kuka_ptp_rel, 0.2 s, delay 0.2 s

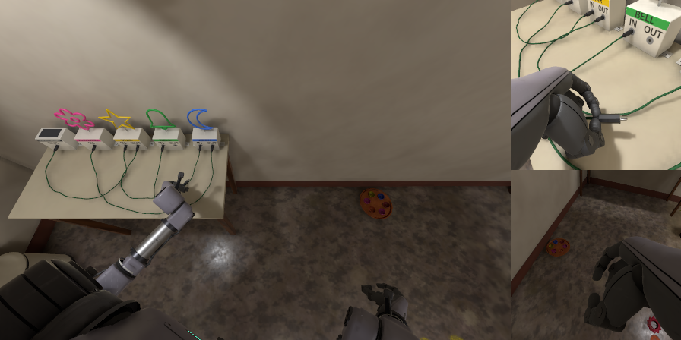R joints -26 6 134 -13 -79 80, 332 -323 139, 31 33 -89, 39 -90 -20, 9, tips 16 30 108, 22 64 109, 5 43 74, -11 40 66, -27 38 59. L joints -26 21 113 -15 -76 125, 320 450 53, 45 -9 -89, 18 -96 20, 0, tips 15 -37 108, 21 -52 110, 5 -45 63, -12 -43 56, -28 -40 52. Torso joints 540. Base. Head 29 64. Camera 214 30 832, 38 21 -90, 48 -87 0

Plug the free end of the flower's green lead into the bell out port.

R: PTP_REL {A1 0.11, A2 -0.24, A3 -0.05, A4 -0.11, A5 0.00, A6 -0.18}
R: GRIP(9.2)
L: PTP_REL {A1 7.54, A2 2.75, A3 -7.11, A4 6.07, A5 -6.02, A6 6.48}
L: SET_thumb({thumb_x -0.2, thumb_y -1.4, thumb_z -0.9})
